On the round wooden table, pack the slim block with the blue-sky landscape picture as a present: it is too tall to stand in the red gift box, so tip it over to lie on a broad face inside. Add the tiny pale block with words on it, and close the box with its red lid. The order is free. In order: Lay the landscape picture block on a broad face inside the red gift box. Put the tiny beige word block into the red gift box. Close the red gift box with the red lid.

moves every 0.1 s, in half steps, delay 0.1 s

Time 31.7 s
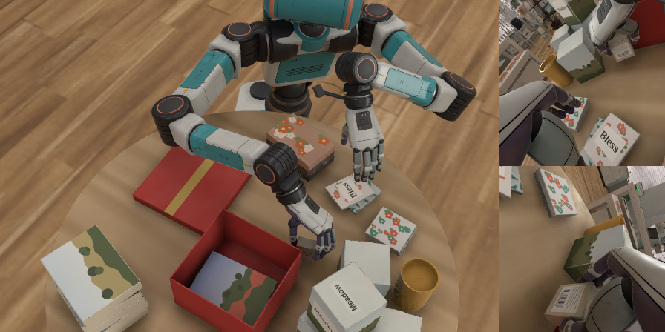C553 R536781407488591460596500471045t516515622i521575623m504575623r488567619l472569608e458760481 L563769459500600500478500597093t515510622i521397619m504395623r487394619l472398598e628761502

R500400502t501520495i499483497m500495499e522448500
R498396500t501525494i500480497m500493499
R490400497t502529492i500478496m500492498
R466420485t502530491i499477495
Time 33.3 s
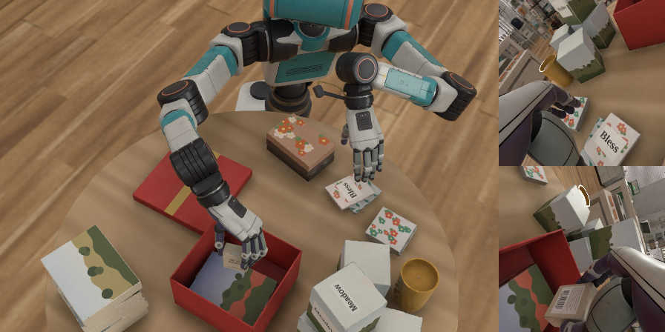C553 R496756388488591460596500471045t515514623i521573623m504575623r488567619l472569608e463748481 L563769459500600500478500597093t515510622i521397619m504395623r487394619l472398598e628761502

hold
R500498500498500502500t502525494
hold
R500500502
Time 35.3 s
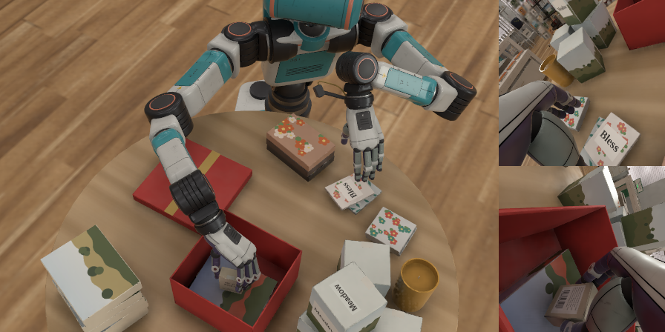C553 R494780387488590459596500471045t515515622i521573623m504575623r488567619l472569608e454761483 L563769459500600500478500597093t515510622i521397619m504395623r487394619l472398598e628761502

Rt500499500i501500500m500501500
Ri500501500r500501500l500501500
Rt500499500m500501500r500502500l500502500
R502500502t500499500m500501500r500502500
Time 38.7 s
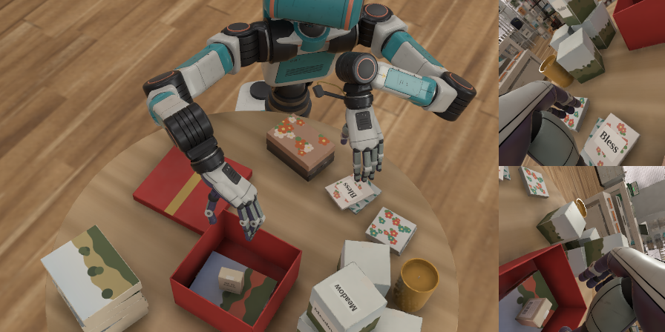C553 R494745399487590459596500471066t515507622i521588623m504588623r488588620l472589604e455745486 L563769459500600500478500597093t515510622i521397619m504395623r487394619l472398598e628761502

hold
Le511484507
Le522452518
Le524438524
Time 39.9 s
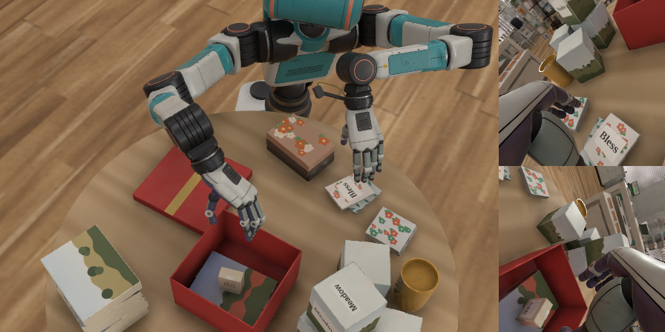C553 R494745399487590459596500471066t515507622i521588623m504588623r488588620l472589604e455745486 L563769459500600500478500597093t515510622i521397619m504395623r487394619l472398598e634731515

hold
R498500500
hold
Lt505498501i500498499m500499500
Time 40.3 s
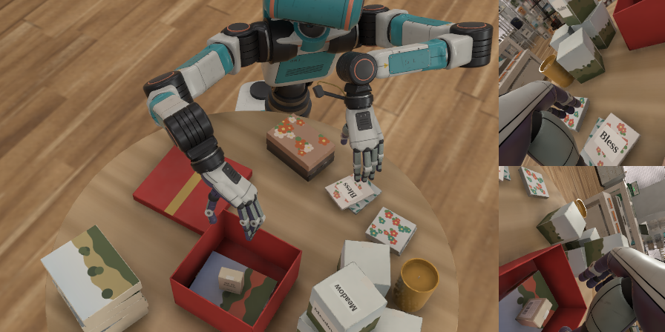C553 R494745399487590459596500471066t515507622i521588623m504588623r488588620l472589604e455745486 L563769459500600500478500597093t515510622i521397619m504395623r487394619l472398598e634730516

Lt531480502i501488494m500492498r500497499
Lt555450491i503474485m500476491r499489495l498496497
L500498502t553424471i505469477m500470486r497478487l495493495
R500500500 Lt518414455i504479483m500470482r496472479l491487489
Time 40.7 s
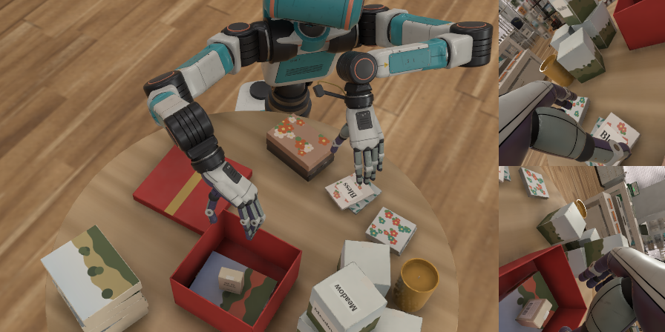C553 R494745400487590459596500471066t515507622i521588623m504588623r488588620l472589604e455745486 L563769459500600500477500597085t561478620i523377609m504379618r487387616l471396597e634730516

Lt486432461l491487487
R500498502 Lt477462477i501497497m501490491
Lt485486492i501497497m501493492r499493493l498497496
Lt493497499i500497497l499497496
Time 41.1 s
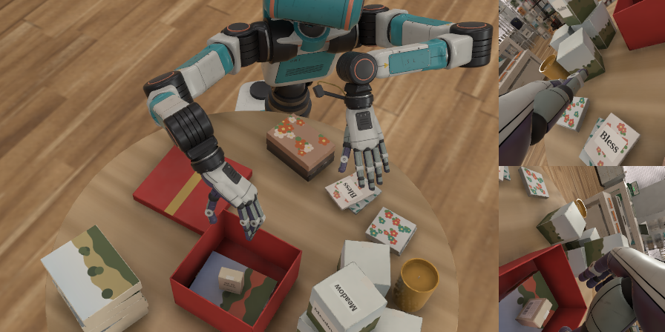C553 R494745399487590459596500471066t515507622i521588623m504588623r488588620l472589604e455745486 L563769459500600500478500597025t560399576i526362596m504354601r483362597l461382584e634730516

Rt505502501i500503499m500501500 Lt496497497i500497497m500497497
Rt529517501i501518495m500511500r500504500 Lt499499500i500498497
Rt550542489i503534486m500532496r499517497l497505498 Lr499499499
Rt549564471i505543474m501550483r497535489l493518491 Lr499500500
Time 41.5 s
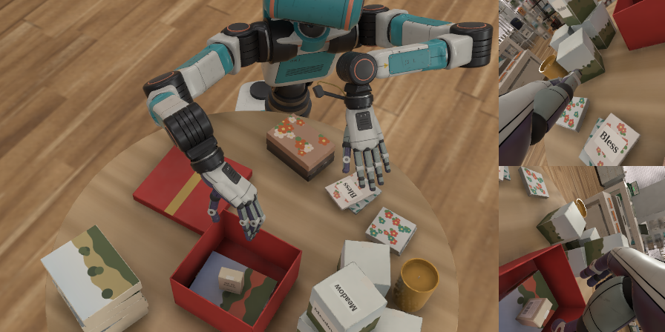C553 R494745399487590459596500471067t534516624i522600620m504595623r488591620l472590604e455745486 L563769459500600500478500598026t556396574i527359592m505350597r483358593l460380581e634730516

Rt520573457m501543479r496540481l490523485 Lm500500499
Rt491559460m501524484r497529482l491524480
Rt479534477m500510491r498515488l494515485 Lm499500500
Rt487512493i501503497m500507493r499509491
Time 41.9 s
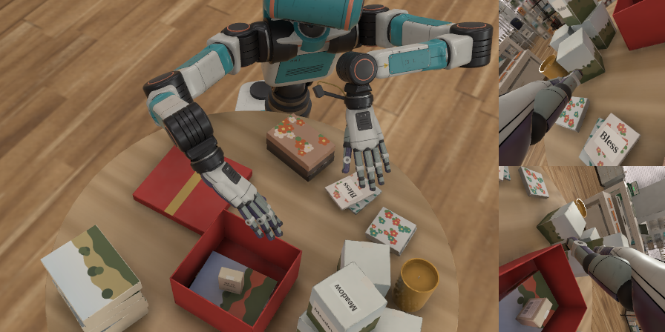C553 R494745399487590459596500471029t566596578i526637597m505643604r484634601l461616586e455745486 L563769459500600500478500598027t556396575i527359591m505350596r482358593l460380581e634730516

Rt494504498i500503497r499506493 Lm500500501
R498498504504504496500t498502499i500503497m500503496r499504495l500501498 L496498502500500502500
R495500513507510491500t498501500i500502497 L490498501503498508500
R490502521509518487500 L484498499505496510500m500500499
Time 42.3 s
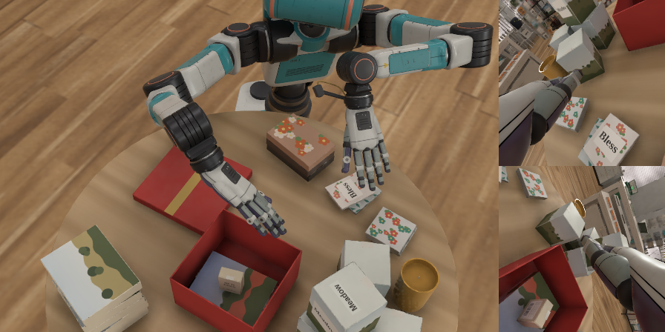C553 R494745400488591461595499469026t556604574i526640593m504649597r482641593l460621580e455745486 L562769459499600501478499597027t556396575i527359591m504350597r482358593l460380581e634730516

R484502526512524483500e466510519 L482496502505498510500
R481502532516528476500e460508524 L478494502505498512500
R481504538520532474500 L474496500505496516500
R479508538521536472500 L472498501508494517500m500501500
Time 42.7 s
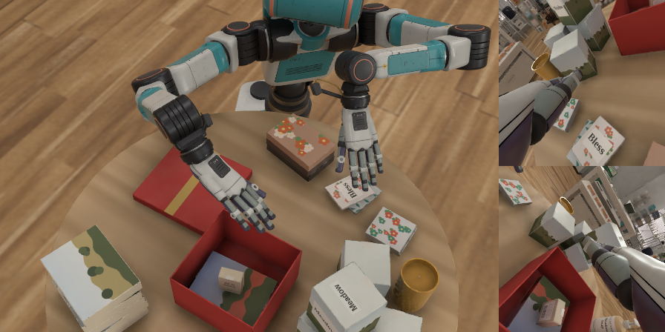C553 R490746407496596473586489450026t555604574i527641592m504649597r482641593l460621580e447747490 L557768459490599504476493597027t556396575i527359591m504350597r482358593l460380581e632731514

R479506538521536472500 L472494501508496519500
R478502540521536472500 L468494501506496520500
R478504540521536472500 L464496499508494521500
R476506540521536472500 L460494502510494523500m500500501
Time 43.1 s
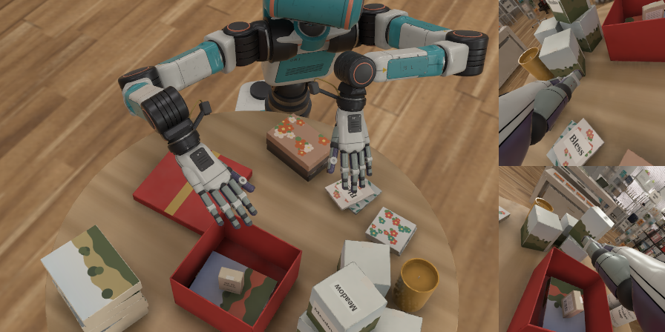C553 R486748416512599488565483426026t555604574i527641592m504649597r482641593l460621580e438752497 L550768459475596509474484595026t556396575i527359591m504351597r482358593l460380581e630734512

R476506542521538472500 L458494502508494523500e491510491
R476506542521538470500e458516546 L460494502508494523500m500499500e489508491
R476506542519536470500 L460494502510496523500e491514489
R476506542519536472500 L460494502510496525500e489516487
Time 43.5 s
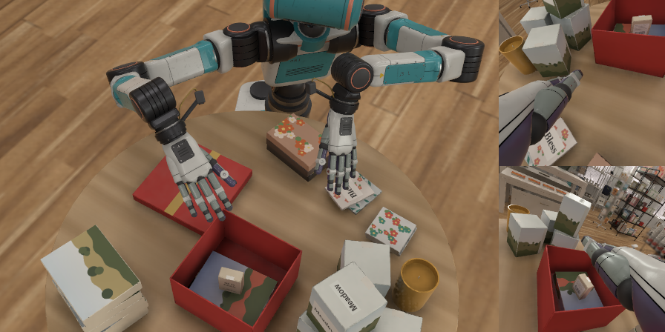C553 R481749425532595498537485408026t555604574i527641592m504649597r482641593l460621580e428756506 L540766459458589515474472592027t556396575i527359591m504350597r482358593l460380581e628736509

R478508542521536472500 L462496500508494523500
R478508542521536472500 L462496500508494523500
R476506544521536472500 L460494502508494525500
R476506544521536472500 L460496502510494523500
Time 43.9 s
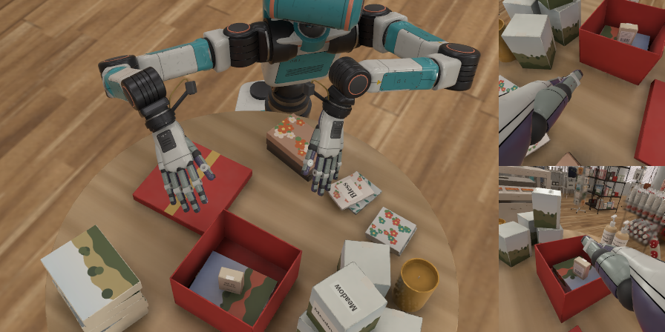C553 R477751435551586500507496400026t555604574i527641592m504649597r482641593l460621580e421760517 L531765459441579519476461589027t556396575i527359591m504350597r482358593l460380581e626740506

R476508542521536472500 L460496502510494523500
R476508544521536472500 L460496502508494523500
R478508544521536472500 L460496502508494523500
R478508544521536472500 L460496502508494523500
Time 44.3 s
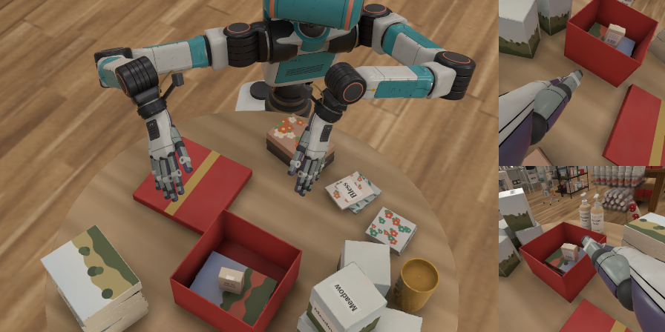C553 R472752444568573496480514403026t555604574i527641592m504649597r482641593l460621580e415764528 L521764459427565521480451585027t556396575i527359591m504350597r482358593l460380581e623744504

R478508544521536472500 L460498502508494523500
R480508546519536472500 L462498502508494523500e489518491
R480510546519536472500 L464496501508496521500e491516493
R478508546521536472500 L466496503508496519500
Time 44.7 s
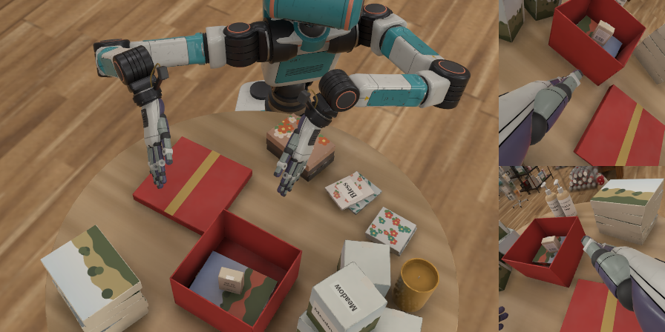C553 R468754454580558485459535416026t555604574i527641592m504649597r482641593l460621580e411767541 L512763459416550522486442580027t556396575i527359591m504350597r482358593l460380581e621749501

R478508544521534472500 L468498501508494519500
R480508546521534472500e496516547 L470498503508494519500
R482508548521536472500e498518546 L472496503506496518500
R482508546521536472500e499518550 L474498502505496516500
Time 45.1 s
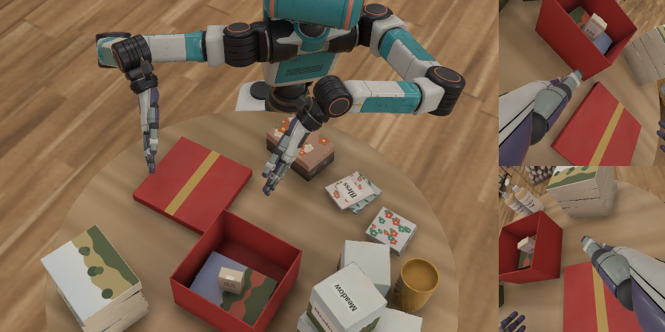C553 R463756463585543470448558437026t555604574i527641592m504649597r482641593l460621580e410771553 L504762459409536521492436576027t556396575i527359591m504350597r482358593l460380581e619753499

R480508546519536472500e502516546 L474498502505496514500
R482508544520534474500 L476498500505498514500
R484508540518530476500 L478498500505498512500
R485504536516526478500 L482498502505498510500
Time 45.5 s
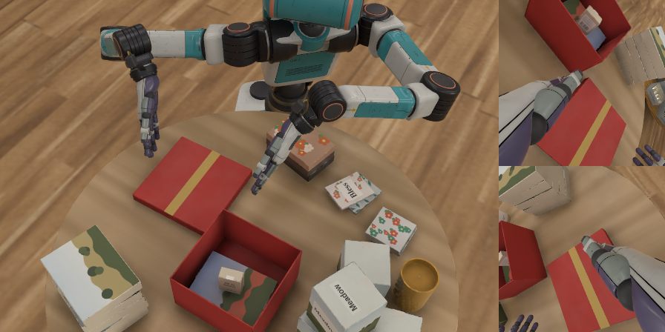C553 R459757473582531452448577462026t555604574i527641592m504649597r482641593l460621580e410775564 L499761460405525520498432573027t556396575i527359591m504350597r482358593l460380581e616757498

R487504531514524481500 L482498502503498510500
R490504525513520485500 L484500501503496510500
R492504523511516487500 L488498501503498508500
R496502518507514489500 L492498501503498506500
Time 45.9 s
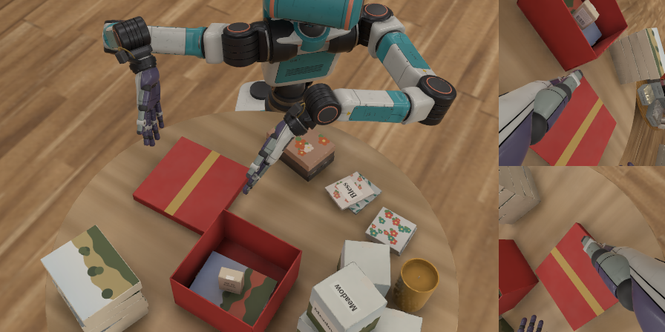C553 R456758479576526441455587479026t555604574i527641592m504649597r482641593l460621580e411776571 L495761460403518519501430572027t556396575i527359591m504350597r482358593l460380581e614759497

R497500514505510493500 L492498503503498506500
R497500508504506496500 L494500503
L496500500
hold
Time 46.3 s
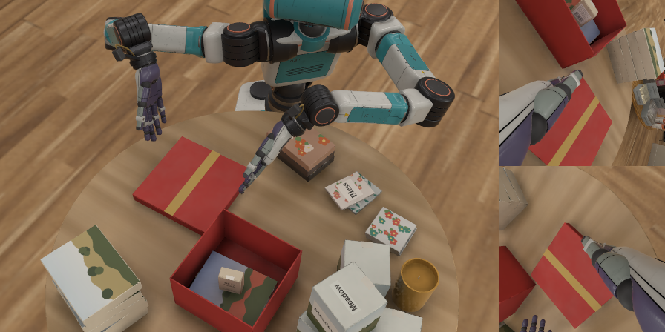C553 R455759481573524436458590486026t555604574i527641592m504649597r482641593l460621580e412776575 L493761460403515519503429571027t556396575i527359591m504350597r482358593l460380581e613761497

hold
R502514500e502508500 L498512502
R506528497 L496528504
R508536497 L494540505
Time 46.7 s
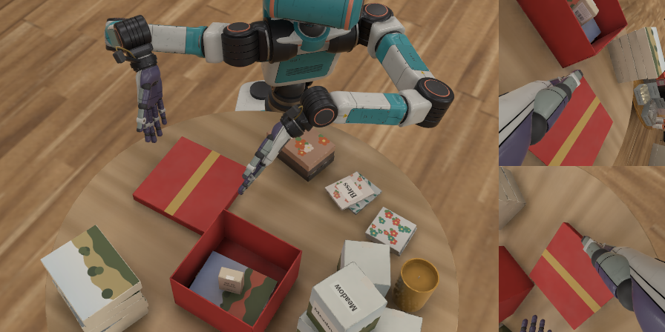C553 R455761481573524437458590486026t555604574i527641592m504649597r482641593l460621580e412777575 L492763460403515518503429571027t556396575i527359591m504350597r482358593l460380581e613761497

R508542497 L493542507
R508540497 L493540507e502516500
R508536497 L492534505e502512500
R506528497 L496526504e500512500
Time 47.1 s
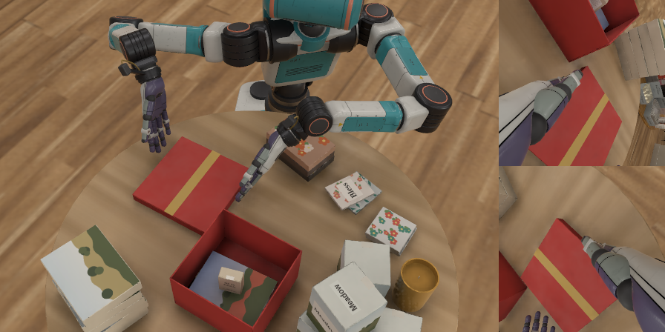C553 R457770480574524437458590485026t555604574i527641592m504649597r482641593l460621580e413779580 L491772461403515518503429571027t556396575i527359591m504350597r482358593l460380581e613766496

R502520498 L496522502e500512500
R502510500 L498510502
hold
hold
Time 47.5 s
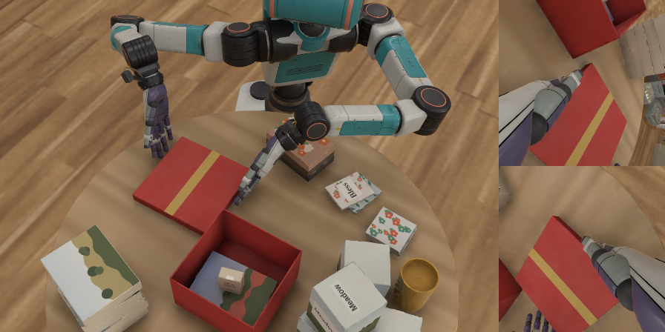C553 R458774479574524437458590486026t555604574i527641592m504649597r482641593l460621580e414780582 L490776461403514519503429571027t556396575i527359591m504350597r482358593l460380581e613768496

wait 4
R498498500
hold
hold
hold
R508500497 L494500505
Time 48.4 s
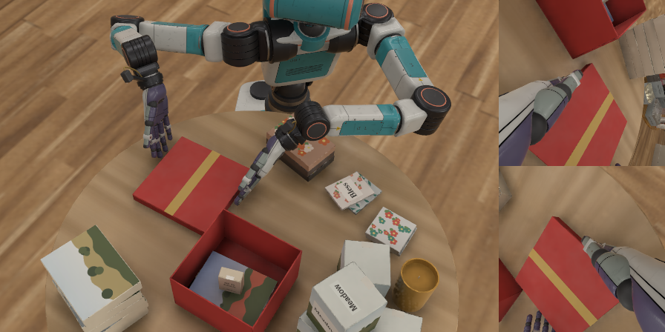C553 R458774479573524437458590486026t555604574i527641592m504649597r482641593l460621580e414780582 L490776461403515518503429571027t556396575i527359591m504350597r482358593l460380581e613768496

R514500495 L489500507
R515500493 L485500509
R515500491 L485500509
R515500491m500499501r500499501 L485500511r501502502
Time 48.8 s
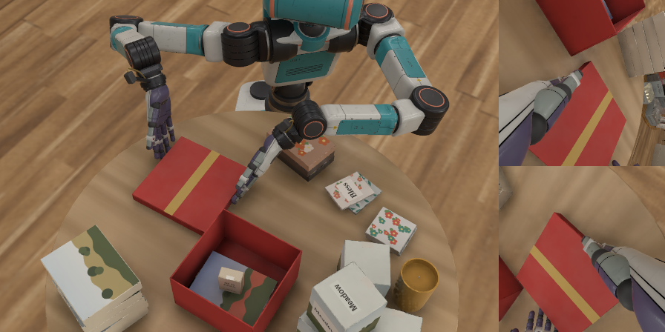C553 R460774478573524437458590486026t555604574i527641592m505650596r482642592l460621580e413779580 L488776462403515518503429571027t556396575i527359591m504350597r482358592l460380581e612768496

R517500490m500499502r500499502 L483500512m500502502r500502502l500501501
Rm500499502r500497504 L485500509l500502502
R510498495 L489496509m500502502
R508486497m499496505r500495507e499506488 L491484509m499502503l499502503
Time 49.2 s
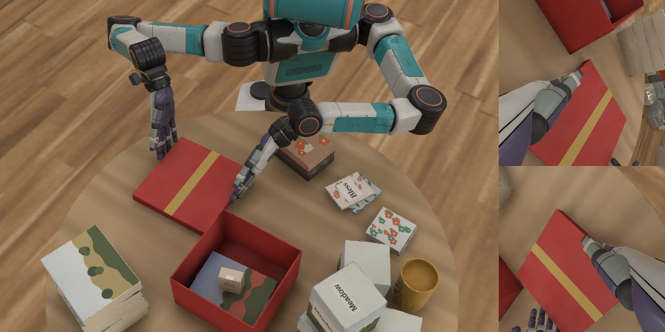C553 R462774477573527437456589487028t555604574i527641592m505654592r482645588l460622579e412777577 L487776463403517517501430571027t556396575i527359591m505348595r483356589l461378578e610767496

R506468497m499495506r500495506e496504482 L491466509503502506500m499503503
R508450495m499495507r500495507e493496472 L492448505m499504504
R511436491m500493510r500492510e490490459 L496434502m499503504r499504505l499505506
R513428489m500492510r500493508l500499501 L496428500500504504500l500505507
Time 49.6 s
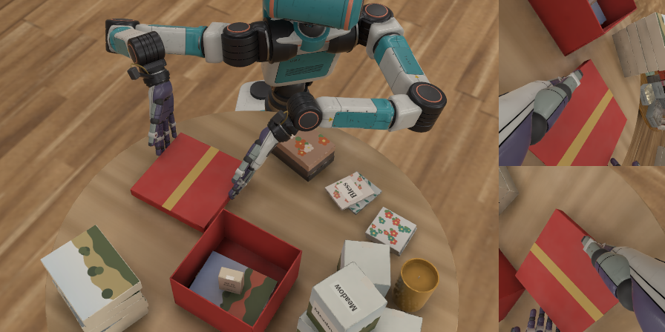C553 R462768477572527437456589487028t555604574i527641592m504654591r482645587l460622579e411777573 L486770463403517517501430572027t556396575i527359591m505349594r483356589l460377578e609763496

R513428489495500494500m500493509r501491511 L498426498m499503504r499504505
R515428487493500493500m500493508 L496424498501502506500r500504506l500506507e488466503
R515426485491498493500m499492509l500499501 L496424496501502506500r500505506e486466503
R518430476491498493500m499491511r500491510 L499428488501504506500m500504505r500506507e484476501
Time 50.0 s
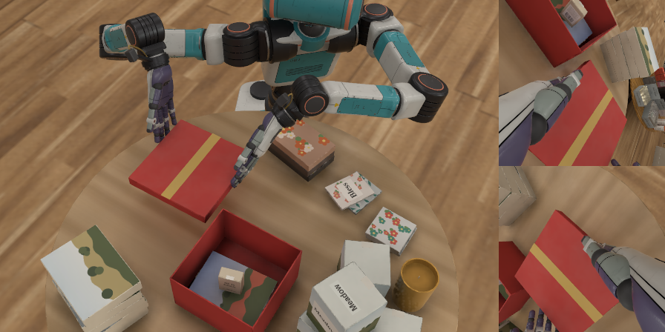C553 R463752475572527436456589487028t555604574i527641592m505653593r483644589l460621580e410772561 L488754461403518517500431573027t556396575i527359591m504349595r482356590l460378579e608754496

R525438466r500491511 L504436478501504506500m500504505r500505506e486484501
R532450453491500493500m499490511r500490511 L509446465499504506500m500504505r500506507e484490499
R537462444m499490511r500490511 L514458457498504504500m500504504l499505506
R538476436491500491500 L515472450501504506500r500506507l499506506
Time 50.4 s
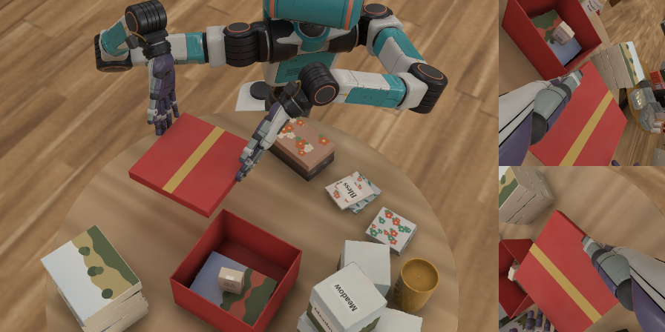C553 R466739468572525435456588485027t555604574i527641592m505652595r482643591l460620581e411766544 L491740454403519517500434575027t556396575i527359591m504350597r482357591l460379580e605749497

R540486432489500491500m499491510 L517482448501504506500r500507507
R542492432 L517492446499504506500r500507508
R542498432491498491500 L517498446m499504505l500506506e486506497
R544502430489498491500r501491510 L517502446501504506500m499503504r499507508l500506506e486492501
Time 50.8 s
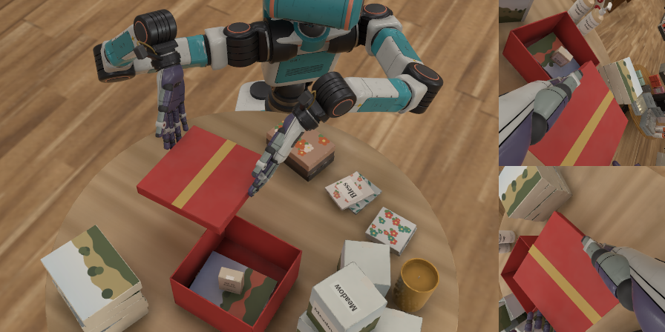C553 R473736455571523434456588483027t555604574i527641592m504650596r482642592l460620581e414763531 L498736440404521517500436577026t556396575i527359591m505351597r483358592l460380581e602749497

R542502432489500491500 L515500448m499504504e480484502
R540504434e515496464 L513502451501504506500m500503503e476486502
R538506438491498491500m499491509r500491509 L510504455e468488501
R533504449r500492509 L507504463501504508500m500504504e468494499
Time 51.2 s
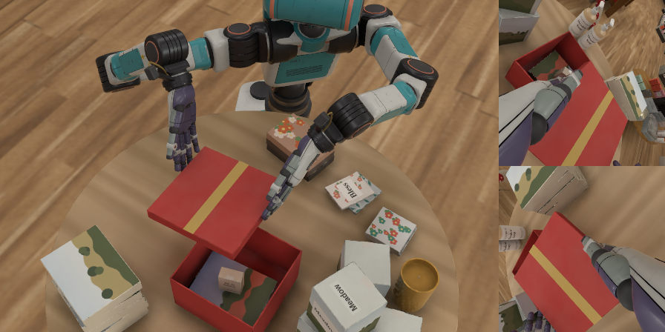C553 R480738441571520433457588481027t555604574i527641592m504651596r482642592l460620581e418761521 L505737426404522517500438578026t556396575i527359591m504351598r482359593l460381582e599745497

R530506457491500493500m499490510r500491509 L501506472m500503503e468498499
R527506463r500490510 L498508478503504506500r500506507
R522502478m499490511 L493502493
R517500486m499490511 L488502501m499502503l499504505
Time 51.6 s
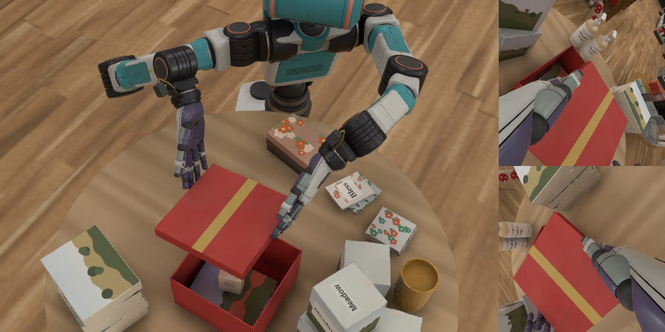C553 R484739432571519432457588479026t555604574i527641592m504650596r482642592l460620581e421760516 L510739417404523517500440580026t556396575i527359591m505351598r482359593l460381582e592742498

Rr501490510 Lr499505506
Rm499491510 Lr499505506l499505506
Rm499491509 Ll499505506
Lr500506507
